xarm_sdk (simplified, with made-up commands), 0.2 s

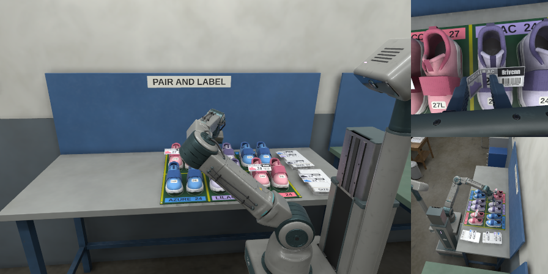R 272 -541 90, 8 -51 -86, -100 -4 -7, 30. Base. Camera 402 646 585, -9 -94 -34, -100 9 1
arm.set_servo_cartesian([272.5, -541.0, 89.9, -175.6, -30.9, -89.8])
arm.set_gripper_position(232)
base.move(0.0, 0.0, 0.0)

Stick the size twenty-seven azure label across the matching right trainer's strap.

arm.set_servo_cartesian([273.5, -540.9, 90.8, -175.5, -30.9, -89.8])
arm.set_gripper_position(371)
base.move(0.2, 0.0, 0.0)
